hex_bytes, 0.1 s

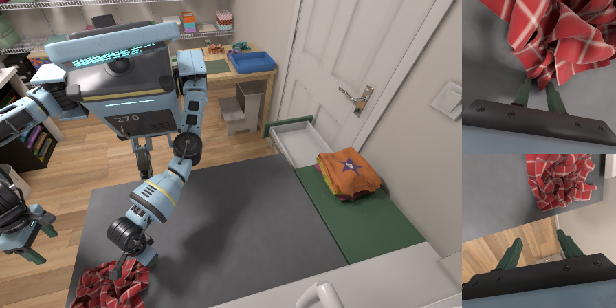R -526 624 226, 3 99 -12, 21 -13 -97, 70. L -285 778 238, 0 100 -1, -84 0 54, 30. Base. Camera 1553, 0 73 69, 100 0 0

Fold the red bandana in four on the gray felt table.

8008008008008008005E0800800800800800800D05800800800
